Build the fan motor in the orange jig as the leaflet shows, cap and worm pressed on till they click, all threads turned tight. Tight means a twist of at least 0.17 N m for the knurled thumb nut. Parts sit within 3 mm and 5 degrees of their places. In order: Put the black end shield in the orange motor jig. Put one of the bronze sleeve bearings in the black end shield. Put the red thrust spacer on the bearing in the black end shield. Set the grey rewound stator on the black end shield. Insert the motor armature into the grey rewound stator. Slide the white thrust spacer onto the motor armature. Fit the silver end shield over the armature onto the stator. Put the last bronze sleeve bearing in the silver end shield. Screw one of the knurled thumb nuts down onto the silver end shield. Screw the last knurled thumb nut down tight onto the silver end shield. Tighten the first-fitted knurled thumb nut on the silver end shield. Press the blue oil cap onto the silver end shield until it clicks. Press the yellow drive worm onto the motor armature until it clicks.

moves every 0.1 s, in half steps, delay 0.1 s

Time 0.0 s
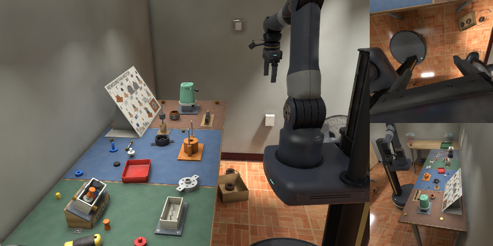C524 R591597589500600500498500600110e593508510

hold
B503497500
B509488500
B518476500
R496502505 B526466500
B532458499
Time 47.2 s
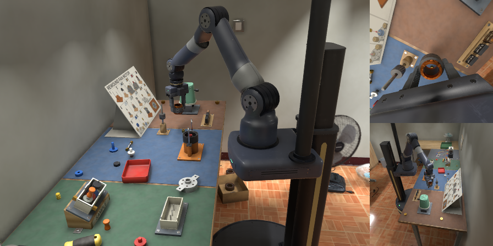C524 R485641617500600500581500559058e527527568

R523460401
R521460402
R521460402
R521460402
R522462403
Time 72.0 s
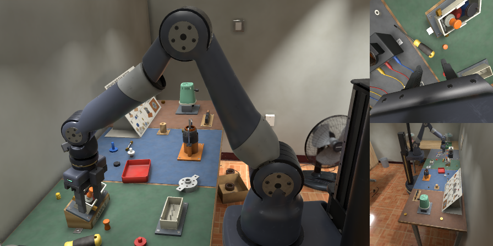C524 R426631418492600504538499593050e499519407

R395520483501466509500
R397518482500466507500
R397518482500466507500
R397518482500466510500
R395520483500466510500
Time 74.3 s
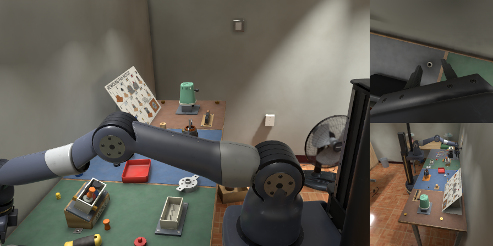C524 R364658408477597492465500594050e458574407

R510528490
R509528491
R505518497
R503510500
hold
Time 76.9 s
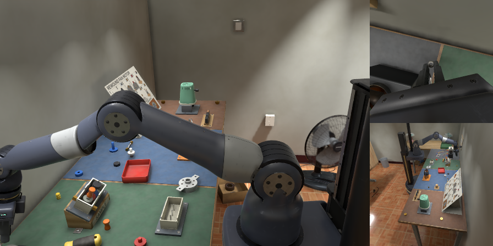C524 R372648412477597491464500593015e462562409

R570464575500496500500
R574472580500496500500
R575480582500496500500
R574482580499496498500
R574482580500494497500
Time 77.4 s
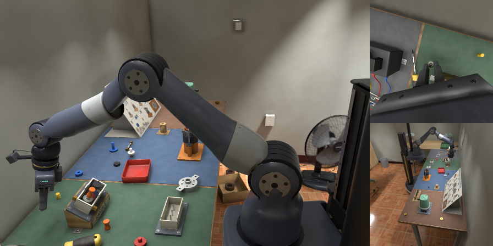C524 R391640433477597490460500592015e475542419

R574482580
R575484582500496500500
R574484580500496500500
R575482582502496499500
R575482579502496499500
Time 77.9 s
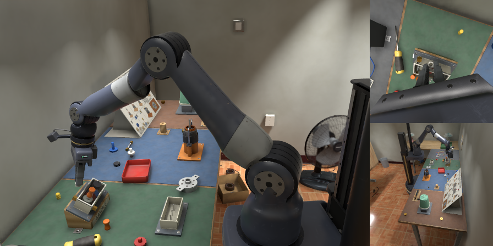C524 R409636453478597489456500590015e487533429

R575484579500496500500
R575484582500494500500
R574484580
R574484580502496499500
R575482579502496499500
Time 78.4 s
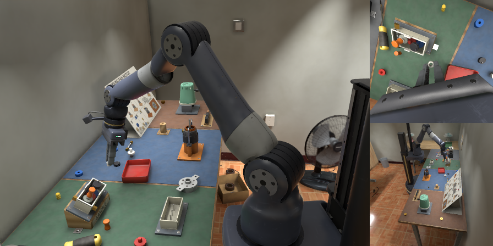C524 R431631478478597488452500588015e498528438

R574482580500496500500
R574484580500496500500
R574484580502496499500
R573484579502496499500
R574484577499496498500
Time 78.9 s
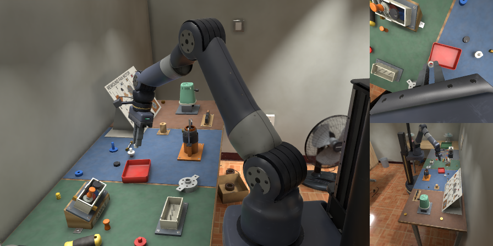C524 R450627498479597488449500586015e508528448

R575484579499496498500
R573482579502494499500
R574482580
R573484579500496500500
R573484579500496500500
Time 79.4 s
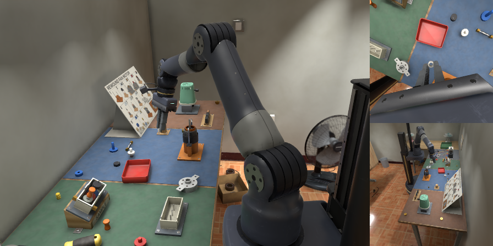C524 R470623520480597487445500584015e517532458

R573484579500496500500
R574484577500496500500
R573484576502496499500
R568484572502496499500
R558488562
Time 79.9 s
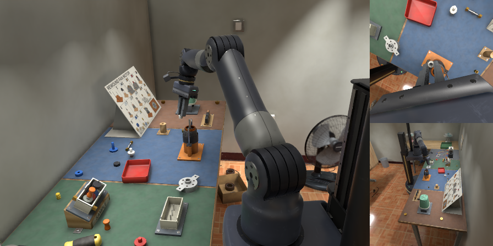C524 R492618544480597486441500581015e525542471

R539502541
R518512519
R505508504
hold
hold
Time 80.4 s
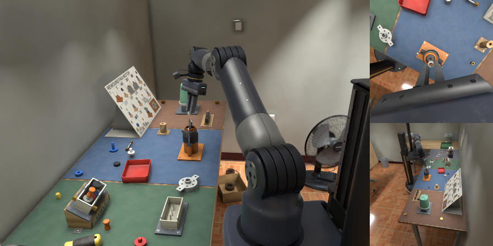C524 R499619552480597486441500581015e529550478

R499500498
hold
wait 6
R499502496
R500504493
R499506491
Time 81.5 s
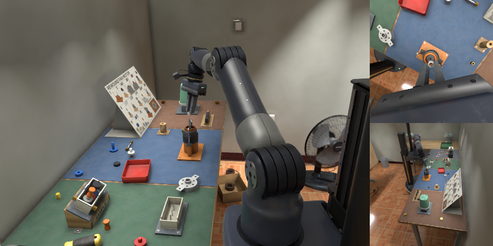C524 R499619552480597486441500581015e529551478

R497506492
R497506492
R499506491
R499506491
R498506494
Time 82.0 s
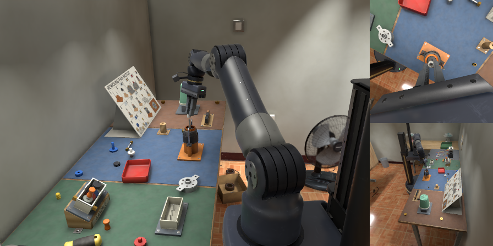C524 R499622550481597486441500581015e529549477

R499506496
R500508497
R500510497
R500498497
hold
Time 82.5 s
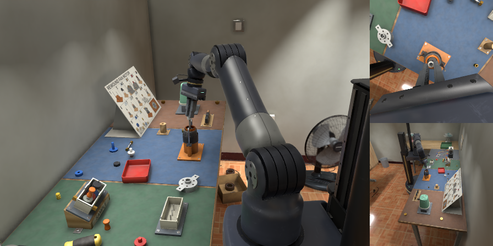C524 R498624549480597486441500581015e528549477

R500496500
hold
hold
hold
hold
R500500497500512500500
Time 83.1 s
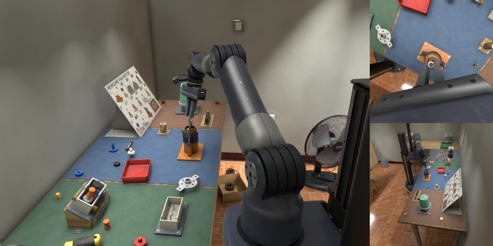C524 R498623549481597486441500581014e528549477

R500502497500528500500
R500504497501536502500
R500506497501534502500
R502504499500510500500
R500504500500482500500
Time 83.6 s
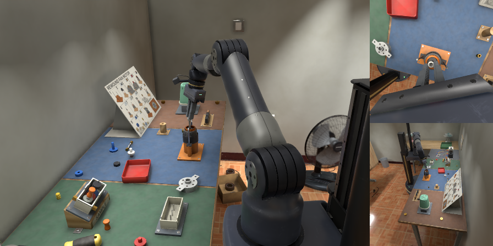C524 R498625549477597491461500592014e530545475

R499504498500468500500
R500506497500464497500
R500506497500474497500
R499504498500490500500
hold
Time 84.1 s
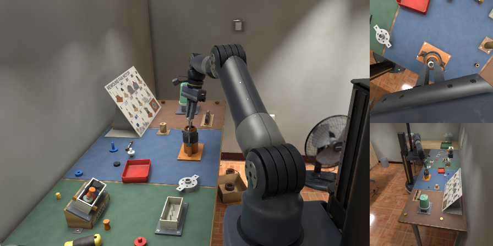C524 R498625549480597486442500581014e528549477

R500504497
hold
R502506499
R502508499
hold
hold
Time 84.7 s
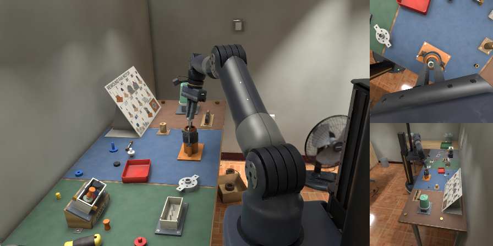C524 R499625549480597486441499581014e529549477

hold
R499506498
hold
R500518497
R502534499
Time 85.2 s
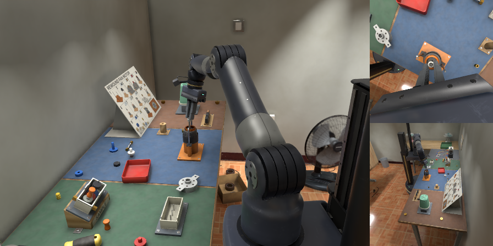C524 R498626549480597486441499581014e529549477

R500544500
R499538498
R499524498
hold
hold
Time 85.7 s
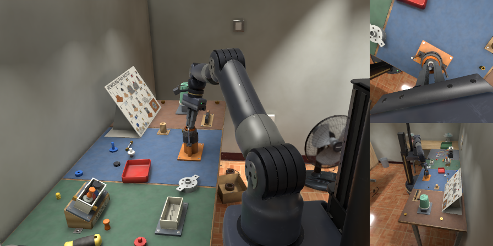C524 R499635550480597486441500581014e528552479

R500498497
hold
hold
R500498497500500500510
R500498497500500500508
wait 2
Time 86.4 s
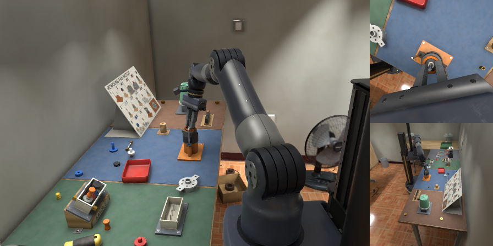C524 R499635549480597486441500581022e528552479

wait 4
R498498497
hold
R499498496
hold
hold
R499496498
R499478498
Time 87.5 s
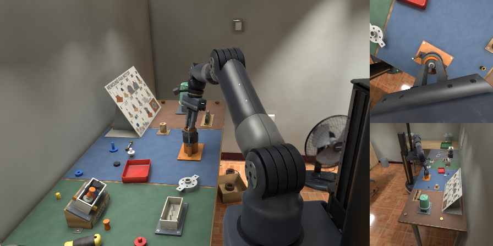C524 R498635549480597486441500581022e528552479

R500456497500500500540
R500438493500500500540
R500436486502502499540
R499458464502506496540
R497486441504512495540
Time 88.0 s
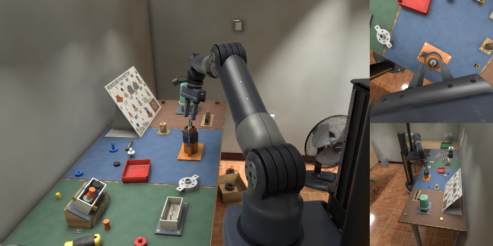C524 R498623548480597486442500581044e528547475

R495514423505518494540
R497532412504520492540
R496540407504520492532
R494540409504520492500
R496540407503520490500
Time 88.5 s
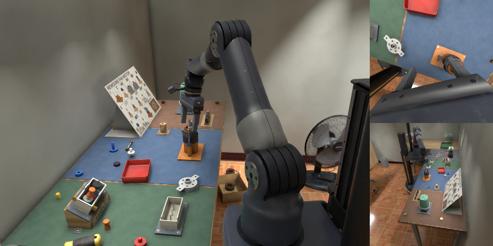C524 R497626530484598492453500589084e528529460

R497542409501520492500
R497542409501520492500
R497542409503520490500
R495540410503518490500
R495542410501518492500
